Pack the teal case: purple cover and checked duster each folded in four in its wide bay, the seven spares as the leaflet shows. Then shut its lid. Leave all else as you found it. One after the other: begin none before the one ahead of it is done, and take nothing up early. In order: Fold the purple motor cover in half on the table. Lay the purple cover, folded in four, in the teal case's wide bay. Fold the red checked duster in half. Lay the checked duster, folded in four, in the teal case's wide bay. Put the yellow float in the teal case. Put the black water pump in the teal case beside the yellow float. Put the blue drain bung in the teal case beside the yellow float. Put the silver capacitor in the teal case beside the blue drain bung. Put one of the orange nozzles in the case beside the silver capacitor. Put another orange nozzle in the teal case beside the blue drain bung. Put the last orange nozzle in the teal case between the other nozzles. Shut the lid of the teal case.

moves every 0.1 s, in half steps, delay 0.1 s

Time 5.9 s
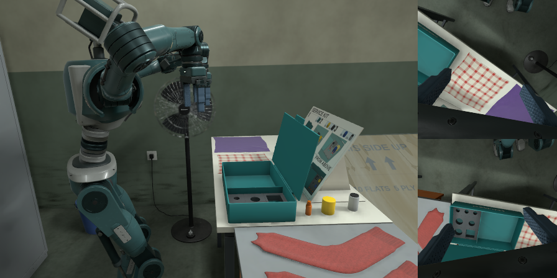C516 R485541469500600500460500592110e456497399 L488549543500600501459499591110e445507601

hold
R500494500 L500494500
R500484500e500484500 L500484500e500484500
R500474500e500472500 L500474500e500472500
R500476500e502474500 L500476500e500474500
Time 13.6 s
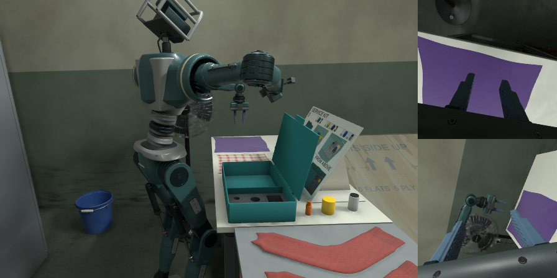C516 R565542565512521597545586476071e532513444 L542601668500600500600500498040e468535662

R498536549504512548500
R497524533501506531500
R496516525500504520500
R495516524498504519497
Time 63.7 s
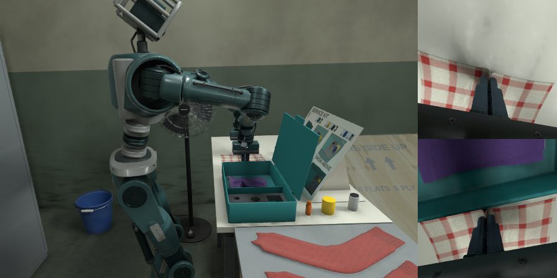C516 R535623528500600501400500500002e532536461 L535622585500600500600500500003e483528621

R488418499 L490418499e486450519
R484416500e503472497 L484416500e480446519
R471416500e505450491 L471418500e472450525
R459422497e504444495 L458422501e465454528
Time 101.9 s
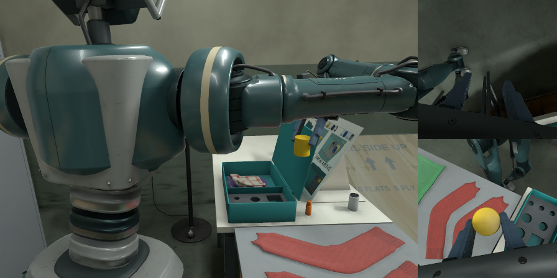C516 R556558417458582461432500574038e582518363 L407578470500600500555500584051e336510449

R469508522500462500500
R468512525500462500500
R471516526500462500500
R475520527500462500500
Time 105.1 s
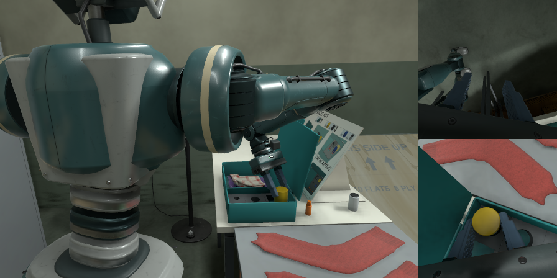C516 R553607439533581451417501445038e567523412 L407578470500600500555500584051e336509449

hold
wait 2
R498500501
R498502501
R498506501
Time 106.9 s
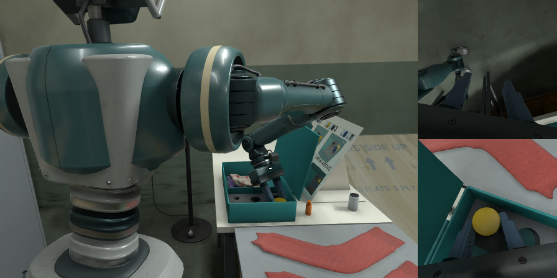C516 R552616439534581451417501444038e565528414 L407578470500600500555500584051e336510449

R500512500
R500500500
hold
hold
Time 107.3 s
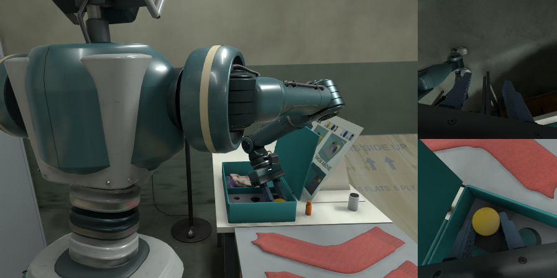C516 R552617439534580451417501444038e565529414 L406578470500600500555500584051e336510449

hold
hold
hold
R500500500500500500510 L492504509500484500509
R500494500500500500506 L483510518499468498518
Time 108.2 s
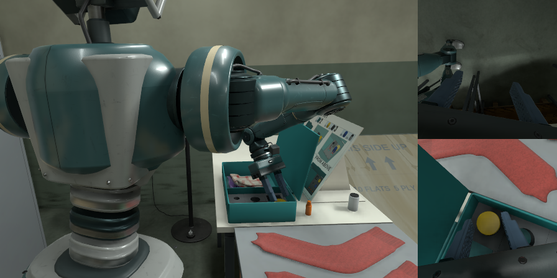C516 R552608439533582452417501444044e567525412 L402581475502600499528500596076e334512446

R478438484519500515500 L479512521499462498500
R471444480527500519500e537464432 L480512523499462498500
R466448479530502522500 L480510523501462497500
R466448477530502522500 L479510521501462497500
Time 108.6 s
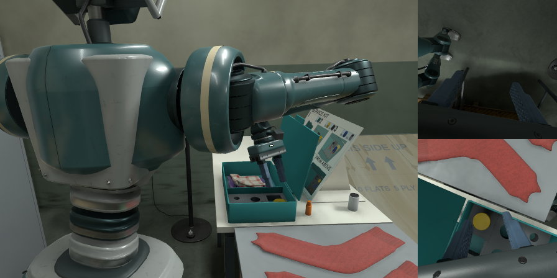C516 R547595436523591467417501444048e574517400 L398583479504600500500500600076e332514444

R466448477530500522500 L480512523501462497500
R466446479530500522500 L481512521499464498500e499498496
R466446479530500522500 L490506514500478500500
R468450479528500521500 L497500505
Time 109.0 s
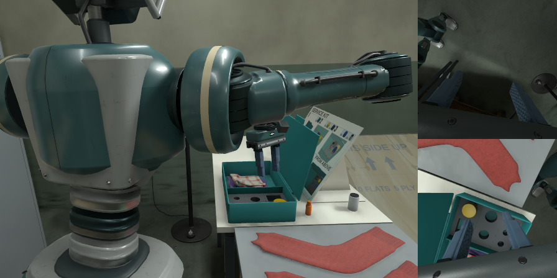C516 R539583431508599489417500445048e580514382 L394586484505600501474500597076e331515442

R481470485517500514500
hold
R499500503501500502500
hold
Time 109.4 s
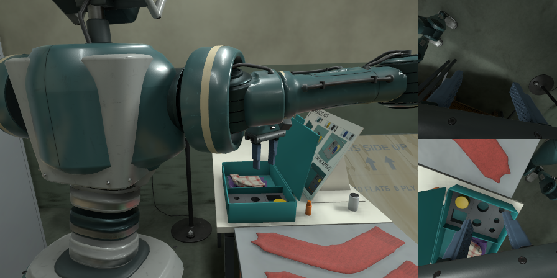C516 R536578429500600500417500445048e582515371 L394585484505600501473500596076e331515442

hold
B501501497
B502504493
B503507488
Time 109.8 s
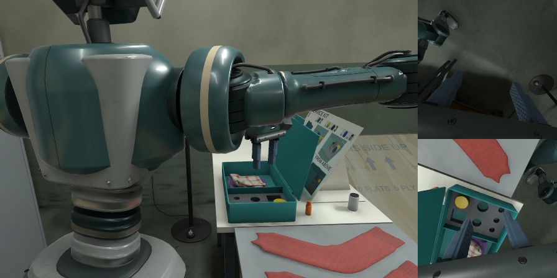C516 R536578429499600500416500445048e582515371 L394585485505600501474500596076e331515443

R500500500 B505510483
B506512478
B508515473
B509517468
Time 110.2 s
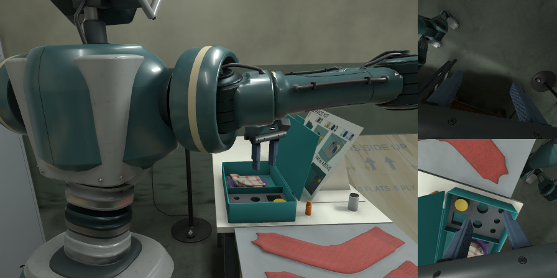C516 R536578427499600500413499450048e579515367 L397585491505600501479500598076e331515451

B511520463
B512522459
B513524455
B514526451
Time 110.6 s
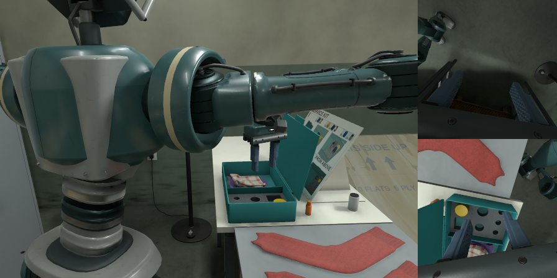C516 R535578424499600500408500460048e571515360 L404585503505600501490500600076e334515470

B515528448
B517530444
B518531440
B519533437
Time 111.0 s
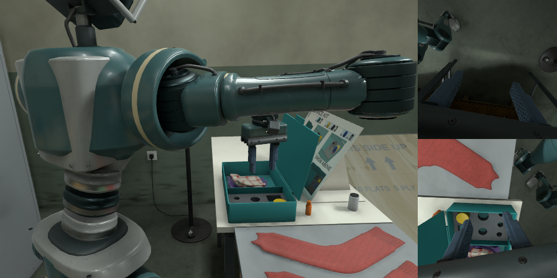C516 R533578420499600500403500475048e559515351 L416585518505600500506500600076e342514496

B520535435
B521536433
B521536431
B521537429
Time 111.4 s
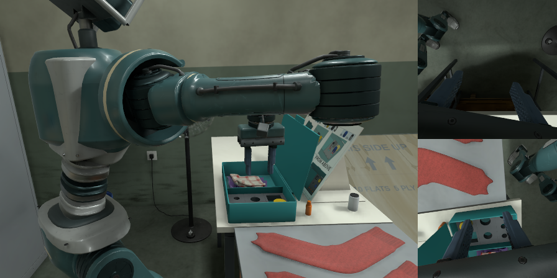C516 R529578415500600501400500495048e542515342 L435586535505600499526500597076e357514527

B522538427
B523539426
B523539426
B523540426
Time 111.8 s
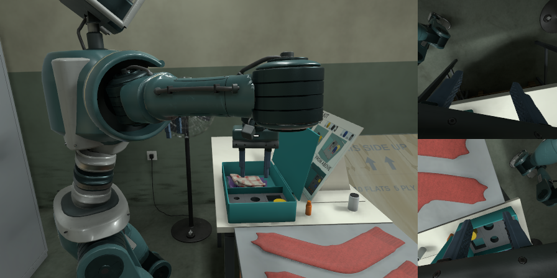C516 R525578411500600501401500517048e522515337 L458586548504600498546500589076e380514557

B522539426
B522539426
B522538427
B522538428
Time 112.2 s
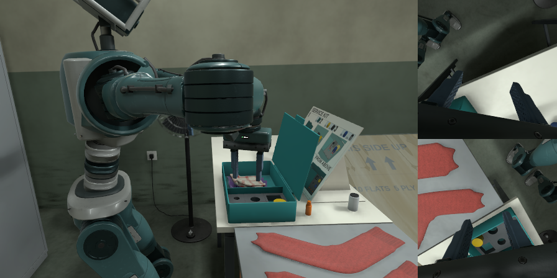C516 R519578407500600501407500538048e500515336 L484585556504600497564500577076e410514582

B522537429
B521536432
B520535434
B519534436
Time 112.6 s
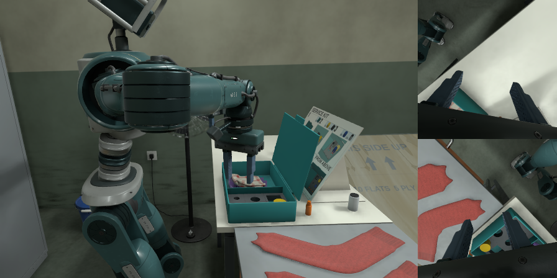C516 R514578405500600501417500556048e480515340 L510586558503600496579500562076e444514598

B518533438
B518531441
B517529445
B515527449
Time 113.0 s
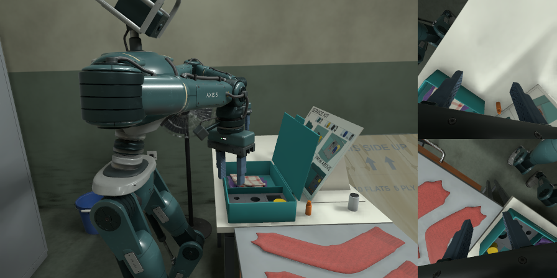C516 R508578405500600501429500570048e463515346 L532586555502600496589500546076e475514607

B513526453
B512523457
B511521461
B510518466
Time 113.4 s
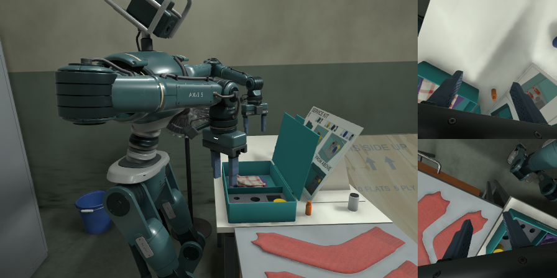C516 R504578405500600501439500579048e450515354 L549586551502600495594500534076e500514610

B509516470
B507514475
B506511480
B504508485
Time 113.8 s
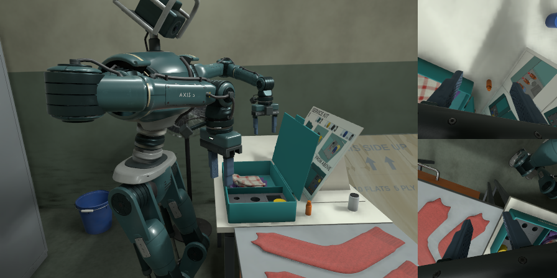C516 R502578405500600501446499584048e443515359 L558586547501600495597500526076e516514610

B503505490
hold
hold
hold
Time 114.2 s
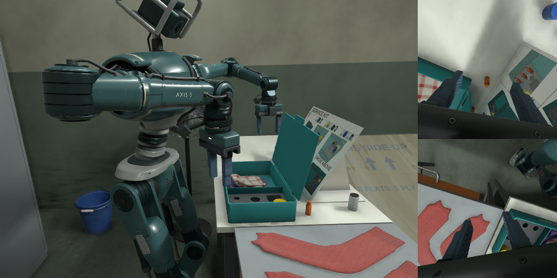C516 R501578405500600501448500585048e441515361 L561586545501600495597500523076e522514610

hold
hold
L518512538497500499500
L534522577495500498500
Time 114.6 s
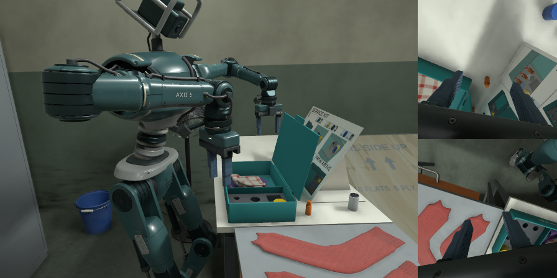C516 R501578405500600501448499585048e441515361 L561586546501600495597500523076e522515610

L543528595493500498500
L546528592493500498500
L550528586493500498500
L556528580493500498500
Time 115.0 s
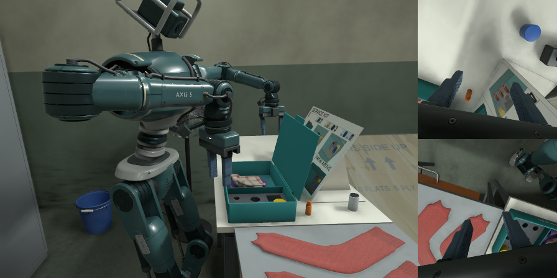C516 R501578405500600501448500585048e441515361 L570592565502599490597500523076e513520615

L568532571493500498500
L578536559492500496500
L586538544494500496500
L591538533495500498500
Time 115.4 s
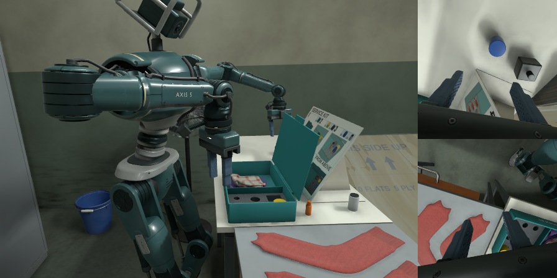C516 R501578405500600501448500585048e441515361 L585599580503599484597501523076e516520614

L592544525495502498500
L586546516495500498500
L553532506
L519510500497500499500
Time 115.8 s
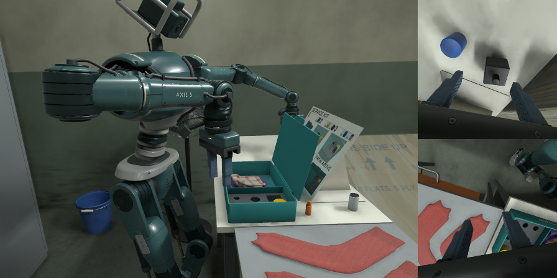C516 R501578405500600501448500585048e441515361 L603608585504598480597500523076e532522602

L502500499
hold
hold
hold
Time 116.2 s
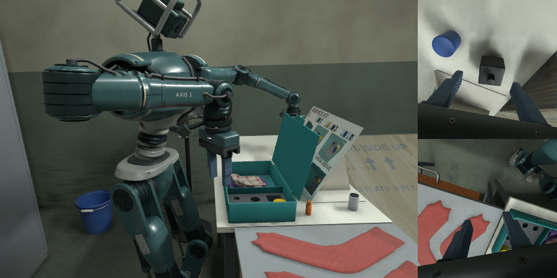C516 R501578405500600501448500585048e441515361 L604608585505598479597500523076e534523600

hold
L499498498
hold
hold
L498500501
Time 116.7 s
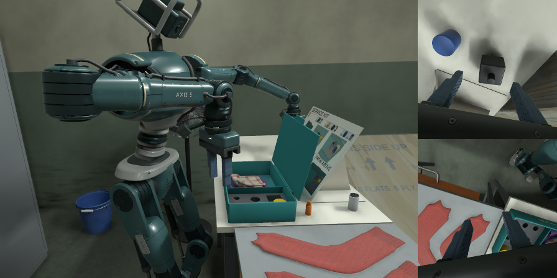C516 R501578405500600501448500585048e441515361 L604608584505598479597500523076e534523600

hold
hold
L505520496500494500493
L507540491500488500500
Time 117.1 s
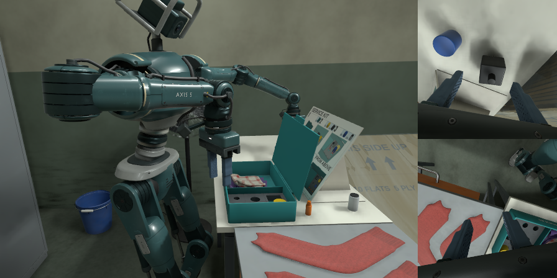C516 R501578405500600501448500585048e441515361 L604608585505598479597500523075e533523600

L509552490500486500493
L510546492500488500500
L507528495500492500496
L503510497
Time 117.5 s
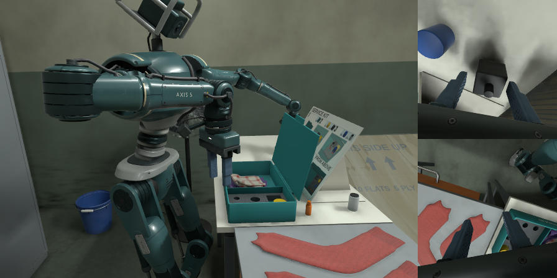C516 R501578405500600501448500585048e441515361 L606618583506598480595501532060e537528596

hold
L500500500500500500493
hold
L498500501500500500493
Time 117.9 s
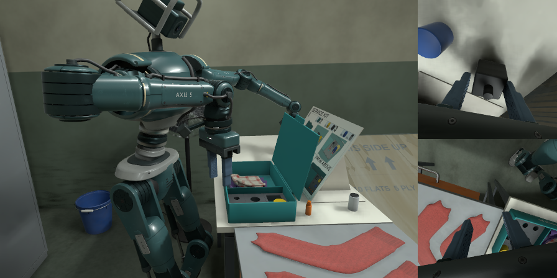C516 R501578405500600501448500585048e441515361 L606618583507598480594500533053e537529595

hold
L500500500500500500493
hold
L500494500
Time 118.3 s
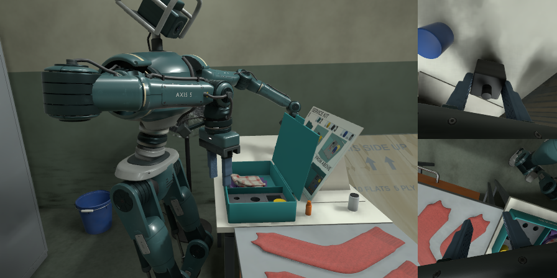C516 R501578405500600501448500585048e441515361 L606618583507598480594500533046e537529595

L500470500
L500442500
L500428500
L500432500
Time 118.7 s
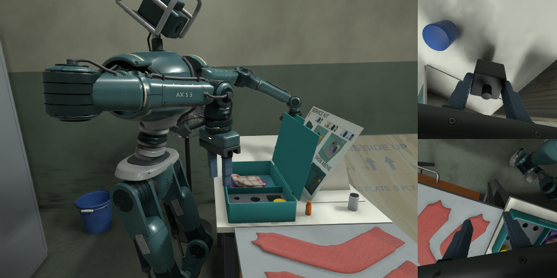C516 R501578405500600501448500585048e441515361 L606611583507598480594500533046e535526598

L500456500
hold
hold
hold
hold
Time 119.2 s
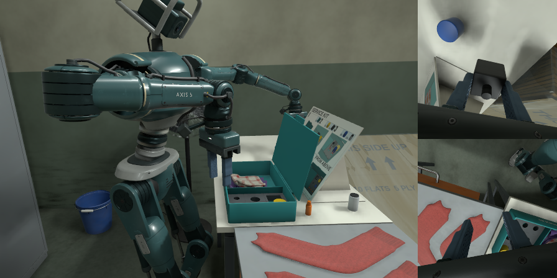C516 R501578405500600501448500585048e441515361 L606603583507598480594500533046e533522600

L459488504502490499500
L417476504500480500500
L396470495497474499500
L399472479498474501500
